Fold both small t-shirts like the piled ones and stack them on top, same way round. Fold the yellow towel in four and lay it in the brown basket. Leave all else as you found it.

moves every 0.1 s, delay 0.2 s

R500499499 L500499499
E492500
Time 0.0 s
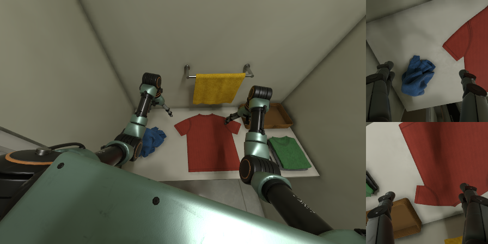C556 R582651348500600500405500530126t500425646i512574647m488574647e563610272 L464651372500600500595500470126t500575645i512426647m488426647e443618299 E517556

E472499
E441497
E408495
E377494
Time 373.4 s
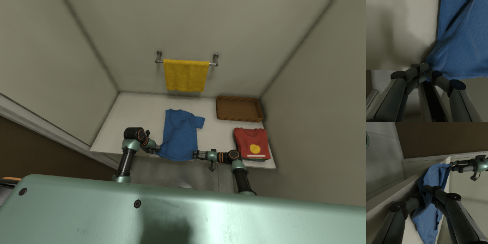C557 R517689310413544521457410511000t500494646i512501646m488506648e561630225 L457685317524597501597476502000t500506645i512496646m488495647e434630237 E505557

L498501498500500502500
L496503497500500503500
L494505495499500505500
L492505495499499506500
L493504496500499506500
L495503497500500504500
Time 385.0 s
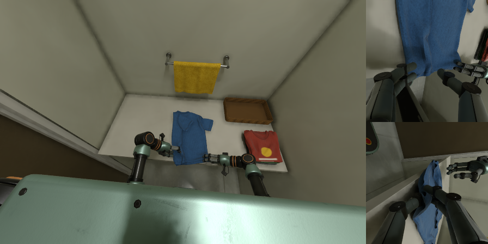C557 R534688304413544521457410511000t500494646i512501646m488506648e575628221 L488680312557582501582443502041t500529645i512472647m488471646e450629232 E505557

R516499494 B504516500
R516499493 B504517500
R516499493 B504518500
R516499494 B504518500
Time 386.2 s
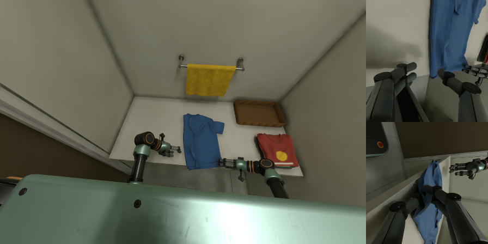C557 R555688297413544521457410510000t500494646i512501646m488506648e590623218 L488680312557582501582443502041t500529645i512472647m488471646e449629232 E505557

R516499494 B504516500
R516499494 B504517500
R514500495 B504516500
R514499494 B504516500
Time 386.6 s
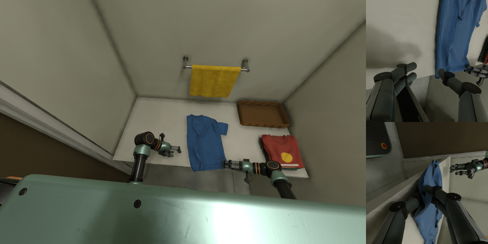C557 R562689294413544521457410511000t500494646i512501646m488506648e595621217 L488680312557582501582443502041t500529645i512472647m488471646e449629232 E505557

R514499494 B504515500
R514499495 B503514499
R514499495 B503514499
R513499495 B503514500
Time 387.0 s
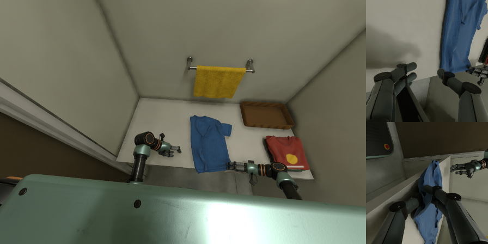C557 R569689292413544521457410511000t500494646i512501646m488506648e598619217 L488680312557582501582443502041t500529645i512472647m488471646e450629232 E505557

R511499495 B503513500
R510499496 B503512500
R510499496 B503511500
R510499495 B502510500
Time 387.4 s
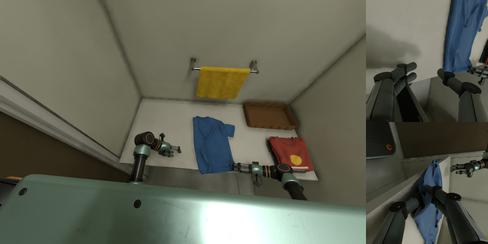C557 R574689291413544521457410511000t500494646i512501646m488506648e601617218 L488680312557582501582443502041t500529645i512472647m488471646e449629232 E505557

R509499496 B502509500
R508499496 B502509500
R507499497 B502508500
R506499497 B502507499
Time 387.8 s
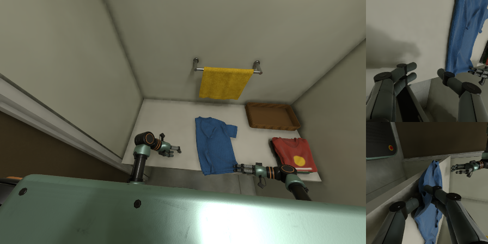C557 R578688289413544521457410511000t500494646i512501646m488506648e603616218 L488680312557582501582443502041t500529645i512472647m488471646e449629232 E505557

R505499497 B502506500
R504500497 B501505500
R503499498 B500504500
R503499498 B500503500
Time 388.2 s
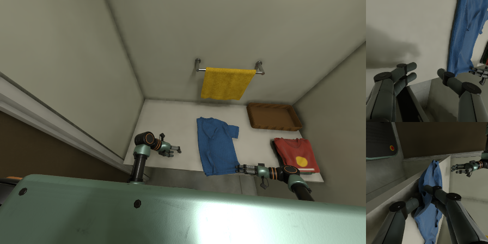C557 R581689288413544521457410511000t500494646i512501646m488506648e604615218 L488680312557582501582443502041t500529645i512472647m488471646e449629232 E505557

B501503500
hold
L499500500500500499500
hold
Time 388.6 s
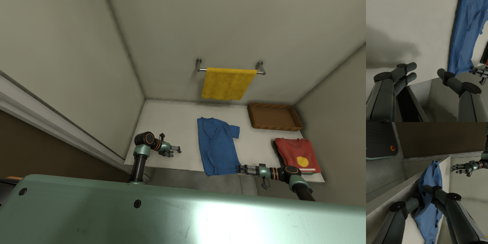C557 R582689288413544521457410510000t500494646i512501646m488506648e604615219 L488680312557582501582443502041t500529645i512472647m488471646e449629232 E505557

R500499499
hold
hold
L499499499
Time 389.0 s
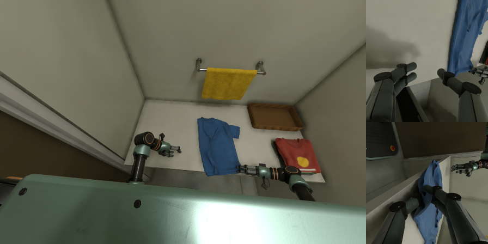C557 R582689288413544521457410511000t500494646i512501646m488506648e604615219 L488680312558582501582442502041t500529645i512472647m488471646e448630232 E505557

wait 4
R498498499499500497500
R497496500499499493500
R495494500498498490500
R494494501498498487500
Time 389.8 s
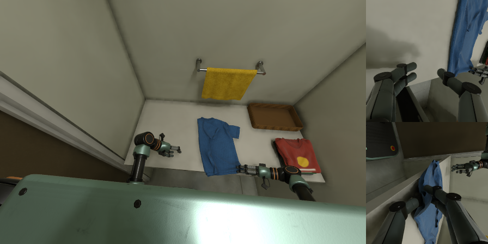C557 R582689288413545521456411511000t500494646i512501646m488506648e604615218 L488680312558582501582442502041t500529645i512472647m488471646e448629232 E505557

R494493501497499486500
R494493501497499486500
R493494501498498486500
R493494501498498486500
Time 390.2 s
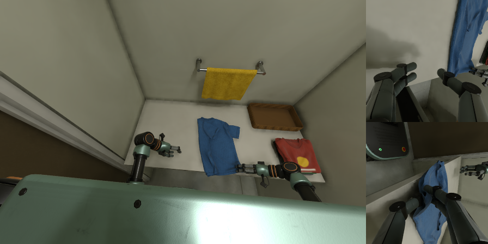C557 R580687289422560517442420513000t500494646i512501646m488506648e607611213 L488680312558582501582442502041t500529645i512472647m488471646e448629232 E505557

R493494501498498486500
R493495502498498486500
R492496502498498486500
R492496501498498486500
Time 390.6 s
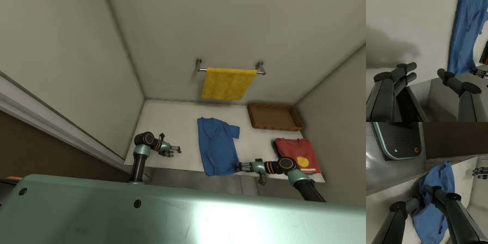C557 R578685289435575513426434514000t500494646i512501646m488506648e608609209 L488680312558582501582442502041t500529645i512472647m488471646e448629232 E505557

R491497501498498486500
R492497501498498486500
R491497502498498485500
R491498502498498486500
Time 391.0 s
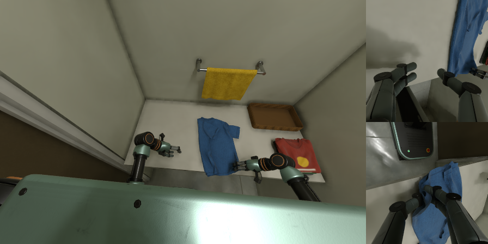C557 R576684290451587508414450513000t500494646i512501646m488506648e605612208 L488680312558582501582442502041t500529645i512472647m488471646e448629232 E505557

R491499502498497486500
R491499502498497486500
R490500502499496486500
R489501502499496486500
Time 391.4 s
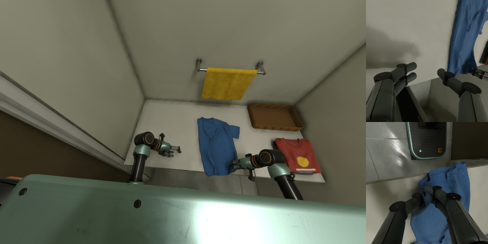C557 R573684291469595504406469512000t500494646i512501647m488506648e594619209 L488680312558582501582442502041t500529645i512472647m488471646e448629232 E505557

R489501502499495485500
R489502501499495486500
R491501501499496489500
R494501501499497492500
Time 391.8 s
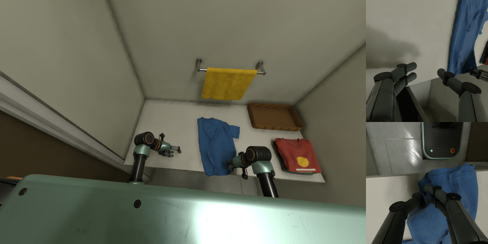C557 R569685292488599501401488506000t500494646i512502647m488506648e574627212 L488680312558582501582442502041t500529645i512472647m488471646e448629232 E505557

hold
hold
hold
hold
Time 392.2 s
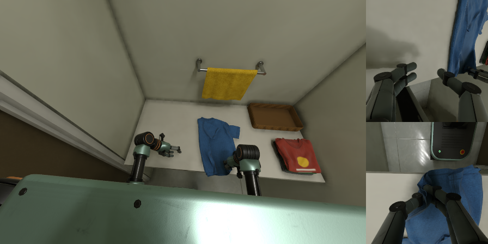C557 R567685293500600500400500502000t500495646i512502647m488506648e562629214 L488680312558582501582442502041t500529645i512472647m488471646e449629232 E505557

R499499499
hold
hold
hold
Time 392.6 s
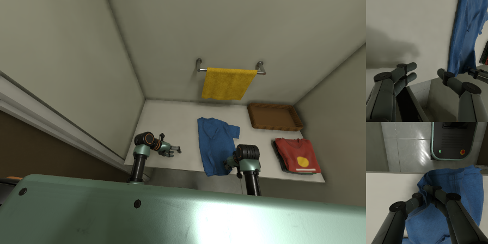C557 R567685293500600500400500502000t500495646i512502647m488506648e561629214 L488680312558582501582442502041t500529645i512472647m488471646e448629232 E505557

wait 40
R499501499
R499502498501500499500
R498504498
R498505498
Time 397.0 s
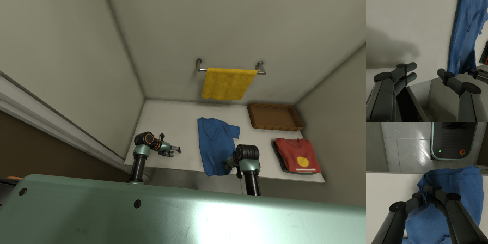C557 R567686293500600500400500502000t500495646i512502647m488506648e561629214 L488680312558582501582442502041t500529645i512472647m488471646e448629232 E505557

R498505498
R498505498
R499504498
R499503499
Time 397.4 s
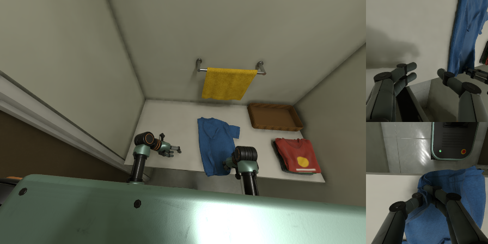C557 R566688292500600500400500502000t500495646i512502647m488506648e559628213 L488680312558582501582442502041t500529645i512472647m488471646e449629232 E505557

R499501499
hold
hold
R500499499
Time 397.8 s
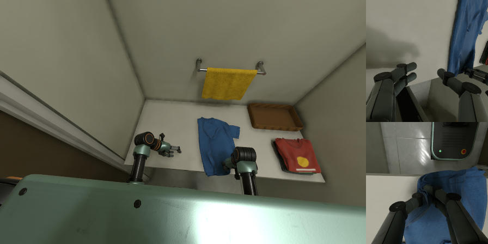C557 R566689292500600500400500502000t500495646i512502647m488506648e559628213 L488680312558582501582442502041t500529645i512472647m488471646e448629232 E505557

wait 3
R499499499500500502500
R498498499500500504500t500524484i500483489m500480488
R498497499500500506500t500504495i500502497m500498496
R498497500500500506500t500484499i500519500m500515499
R498497500500500506500t500479500i500522500m500519499
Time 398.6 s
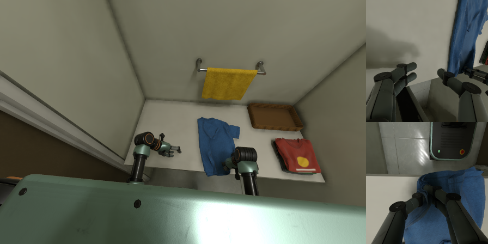C557 R566689292498600500400498502000t500494646i512502647m488506648e560628212 L488680312558582501582442502041t500529645i512472647m488471646e449629232 E505557

R498498499500500506500t500476501i500524500m500522500
R497498499500500506500t500487501i500513501m500512501
R497498499500500506500t500496500i500505500m500504500
R498497500500500506500t500501500
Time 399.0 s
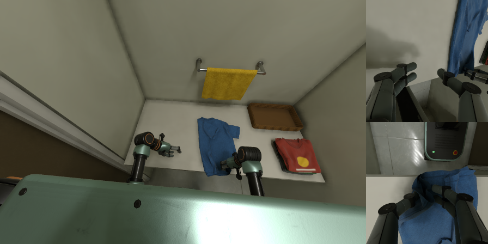C557 R565688292489599500401489502028t500477645i512521646m488522646e566628212 L488680312558582501582442502041t500529645i512472647m488471646e448629232 E505557

R498497500500500506500i500499500
R498497500501500506500m500499500
R498498499501500505500
R498498499500500503500
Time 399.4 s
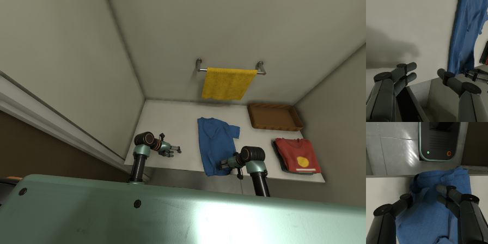C557 R563688292481598500402481502037t500473645i512526646m488526646e571627213 L488680312558582501582442502041t500529645i512472647m488471646e448629232 E505557

R499499499
hold
hold
hold
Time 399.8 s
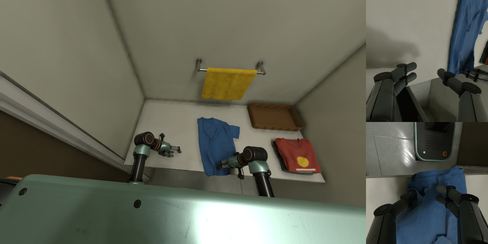C557 R563687292476597501403476502036t500473645i512526646m488526646e574627212 L488680312558582501582442502041t500529645i512472647m488471646e448629232 E505557

hold
hold
hold
hold
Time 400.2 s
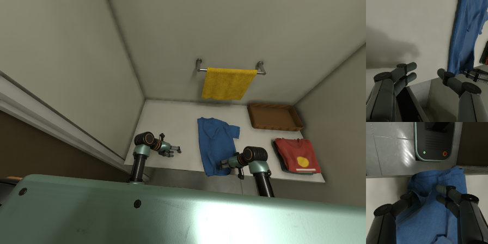C557 R563687292476597500403476502036t500473645i512526646m488526646e574627212 L488680312558582501582442502041t500529645i512472647m488471646e448629232 E505557

R497499498500500501500
R495500498500500502500
R493500497500500503500
R492500497500500503500
R491500497500500503500
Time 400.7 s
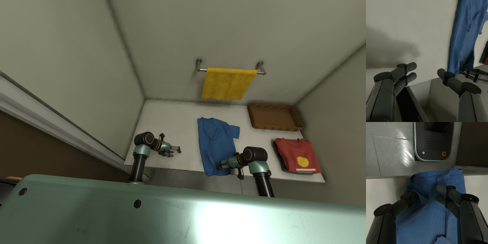C557 R562687292475597500403475502036t500473645i512526646m488526646e574627212 L488680312558582501582442502041t500529645i512472647m488471646e448629232 E505557

R491501496501500503500
R492501496501500503500
R491500496500500503500
R491500496
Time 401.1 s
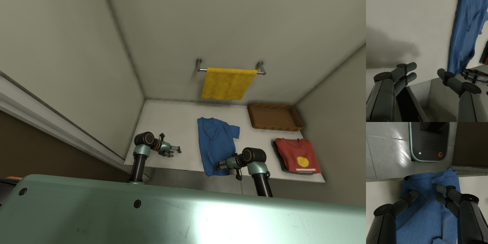C557 R558688291470596501404470502036t500473645i512526646m488526646e572627211 L488680312558582501582442502041t500529645i512472647m488471646e448629232 E505557

R491500496500500502500
R491500497
R492499497500500502500
R494496497500500501500
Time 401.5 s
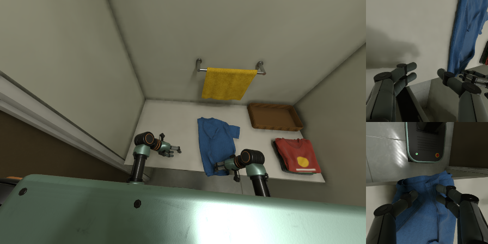C557 R555688289467594501406467502036t500473645i512526646m488526646e570627210 L488680312558582501582442502041t500529645i512472647m488471646e448629232 E505557

R497492498500500499500
R499490499
R499490500500500499500
R499490499500500499500
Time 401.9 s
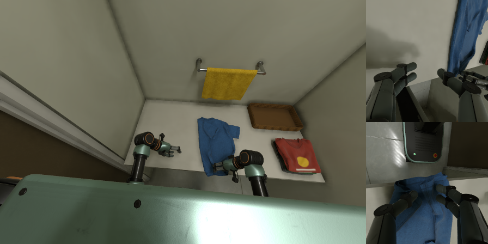C557 R552687289467594501406467502036t500473645i512526646m488526646e568627209 L488680312558582501582442502041t500529645i512472647m488471646e448629232 E505557

R499491499500500498500
R499492499
R499494499
hold
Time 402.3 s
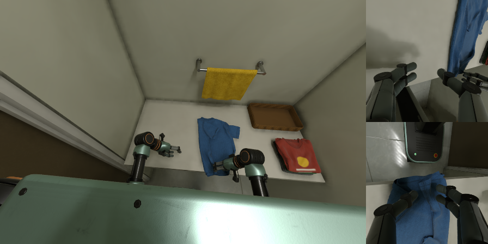C557 R552683289468595501405468502036t500473645i512526646m488526646e567627209 L488680312558582501582442502041t500529645i512472647m488471646e448629232 E505557

hold
hold
R502498502500504499500t500502500i500499500m500499500
R504496505499509498500t500505499i500496499m500496499
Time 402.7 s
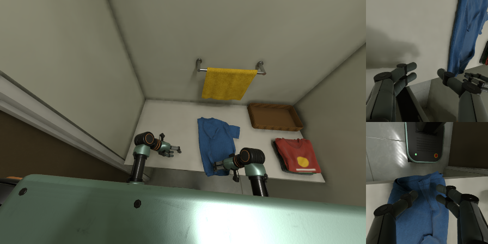C557 R552681289469595501405469502036t500473645i512526646m488526646e567627209 L488680312558582501582442502041t500529645i512472647m488471646e448629232 E505557

R507494507499514497500t500501500i500499500m500499500
R508493508499517497500
R509492509499518496500
R509492510499519496500
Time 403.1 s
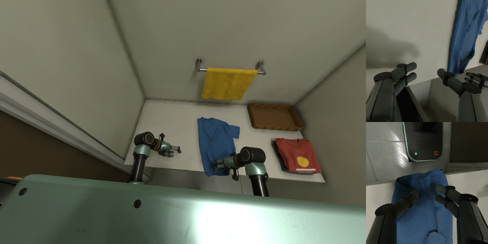C557 R554680291471596503405471513031t500476645i512524646m488523646e567627210 L488680312558582501582442502041t500529645i512472647m488471646e448629232 E505557

R509492510498519496500
R509492510498519496500m500501500
R508493510498519497500
R508493510498519497500
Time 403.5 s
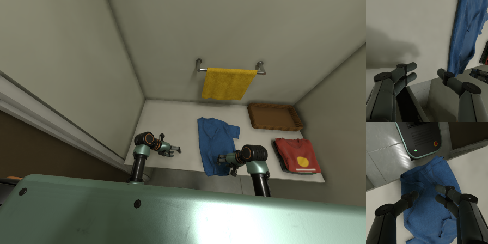C557 R558678295478597508411477539033t500474645i512524646m488524646e568628211 L488680312558582501582442502041t500529645i512472647m488471646e448629232 E505557

R509494510498519497500
R509494510498519497500
R509494510498519497500
R509495511498519497500
